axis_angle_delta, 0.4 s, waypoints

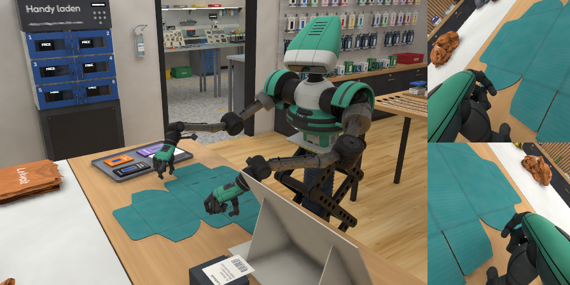R 710 -205 31, 11 6 -99, 84 53 13, 35, tips 15 12 112, 15 81 113, 6 43 74, -10 40 66, -22 39 60. L 712 204 51, 10 -7 -99, -83 54 -12, 33, tips 15 -14 113, 15 -80 113, 6 -44 74, -10 -40 66, -22 -39 59. Base. Camera 1305 1065 706, -52 -78 -35, -83 56 -2

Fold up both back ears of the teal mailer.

right position: -0.1 0.1 -1.8; rotation: -0.60 -0.70 -0.39 0.4; gripper: 3.5; thumb: 0.0 0.0 0.0; index: 0.0 0.0 0.0; middle: 0.0 0.0 0.0; ring: 0.0 0.0 0.0; little: 0.1 -0.1 0.0
left position: 0.0 -0.1 -3.7; rotation: 0.14 -0.95 0.27 0.4; gripper: 3.6; thumb: 0.0 0.2 0.0; index: 0.0 -0.2 0.0; middle: 0.0 0.0 0.1; ring: 0.1 0.0 0.0; little: 0.1 0.0 0.0
base: 0.0 0.0 0.0
